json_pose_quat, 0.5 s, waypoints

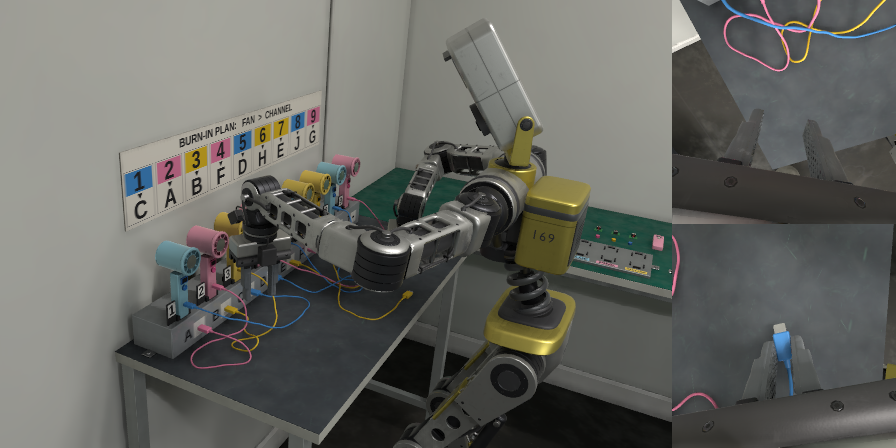R 321 -154 51, 17 -47 -87, -94 -34 0, 16. L 396 450 182, 1 0 -100, -53 -85 -1, 42. Base. Camera -254 1376 808, 43 -82 -39, -87 -49 6
{"right": {"position": [0.321, -0.154, 0.051], "rotation": [0.147, 0.791, -0.556, 0.210], "gripper": 0.016}, "left": {"position": [0.396, 0.450, 0.182], "rotation": [0.002, -0.961, 0.277, -0.005], "gripper": 0.042}, "base": [0.000, 0.000, 0.000]}

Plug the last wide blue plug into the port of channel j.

{"right": {"position": [0.380, -0.239, 0.095], "rotation": [0.104, 0.893, -0.365, 0.240], "gripper": 0.000}}
